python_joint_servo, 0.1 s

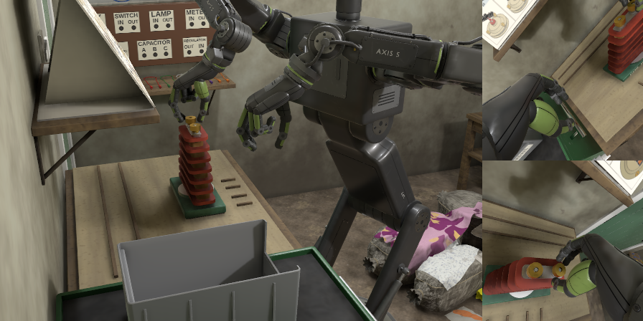R joints 129 14 -119 107 93 -89 131, 456 -88 223, 0 -1 -100, 67 -74 1, 30, tips 14 25 125, 24 70 126, 6 70 126, -10 41 62, -21 39 57. L joints 113 63 -98 111 95 -62 15, 475 217 254, 0 0 -100, -82 58 0, 35, tips 15 -22 125, 24 -72 125, 6 -72 125, -10 -40 66, -21 -39 60. Torso joints 465. Base. Camera 1093 956 630, -55 -73 -40, -80 61 -1
right.servo_j([2.246, 0.245, -2.080, 1.875, 1.629, -1.548, 2.282])
right.gripper.move(0.030)
right.move_thumb(0.014, 0.025, 0.125)
right.move_index(0.024, 0.070, 0.126)
right.move_middle(0.006, 0.070, 0.126)
right.move_ring(-0.010, 0.041, 0.062)
right.move_little(-0.021, 0.039, 0.057)
left.servo_j([1.980, 1.094, -1.715, 1.941, 1.664, -1.084, 0.267])
left.gripper.move(0.035)
left.move_thumb(0.015, -0.022, 0.125)
left.move_index(0.024, -0.072, 0.125)
left.move_middle(0.006, -0.072, 0.125)
left.move_ring(-0.010, -0.040, 0.066)
left.move_little(-0.021, -0.039, 0.060)
torso.move(0.465)
base.move(0.000, 0.000, 0.000)

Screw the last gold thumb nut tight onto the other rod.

right.servo_j([2.263, 0.400, -2.076, 2.037, 1.430, -1.351, 1.962])
right.gripper.move(0.031)
right.move_thumb(0.014, 0.024, 0.125)
right.move_index(0.024, 0.070, 0.125)
right.move_ring(-0.010, 0.041, 0.064)
right.move_little(-0.021, 0.040, 0.059)
left.move_index(0.024, -0.071, 0.125)
left.move_ring(-0.010, -0.041, 0.065)
left.move_little(-0.022, -0.040, 0.059)
